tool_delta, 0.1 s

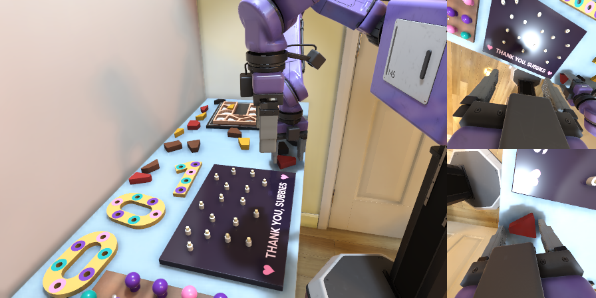R 169 445 731, 0 100 0, -99 0 -10, 70. L 67 240 486, 0 100 0, 5 0 100, 94. Base. Camera 473, -3 49 87, 100 6 0

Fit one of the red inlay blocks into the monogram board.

R500501507500500501460 L500500500 B500500500
